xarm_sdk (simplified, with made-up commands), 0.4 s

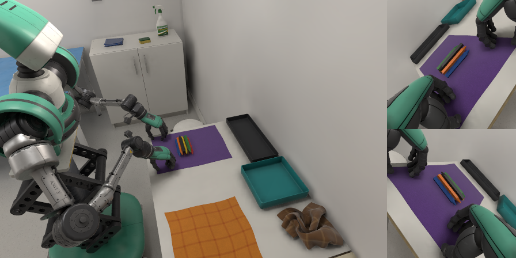R 405 -90 15, 0 0 -100, 94 35 0, 31, tips 15 23 124, 21 69 126, 4 70 125, -12 70 122, -27 72 109. L 406 104 15, 1 0 -100, -94 34 -1, 31, tips 15 -24 124, 21 -70 126, 4 -70 125, -12 -70 122, -28 -72 109. Base. Camera 403 -846 802, 15 77 -63, 97 -24 -5
right.set_servo_cartesian([405.5, -90.4, 15.1, 179.9, -0.1, 110.2])
right.set_gripper_position(278)
right.move_thumb(15.0, 23.4, 124.5)
right.move_index(21.0, 69.4, 125.5)
right.move_middle(4.2, 70.2, 125.3)
right.move_ring(-12.4, 70.2, 121.8)
right.move_little(-27.3, 72.1, 109.0)
left.set_servo_cartesian([406.2, 103.6, 15.0, -179.5, -0.1, -109.6])
left.set_gripper_position(276)
left.move_thumb(14.7, -23.8, 124.2)
left.move_index(20.9, -69.8, 125.7)
left.move_middle(3.9, -70.1, 125.1)
left.move_ring(-12.4, -69.9, 121.7)
left.move_little(-27.8, -72.2, 109.1)
base.move(0.0, 0.0, 0.0)

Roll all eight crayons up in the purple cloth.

right.set_servo_cartesian([409.7, -88.4, 12.6, 180.0, -0.1, 110.2])
right.set_gripper_position(0)
right.move_thumb(17.2, 52.6, 114.9)
right.move_index(20.1, 51.9, 120.5)
right.move_middle(4.2, 60.6, 122.3)
right.move_ring(-12.4, 62.1, 121.8)
right.move_little(-27.4, 64.1, 109.0)
left.set_servo_cartesian([410.1, 102.2, 13.3, -179.6, -0.1, -109.6])
left.set_gripper_position(0)
left.move_thumb(18.1, -52.9, 114.8)
left.move_index(19.9, -53.4, 121.3)
left.move_middle(4.0, -61.1, 122.9)
left.move_ring(-12.4, -62.8, 121.7)
left.move_little(-27.9, -65.1, 109.2)
base.move(0.0, 0.1, 0.0)
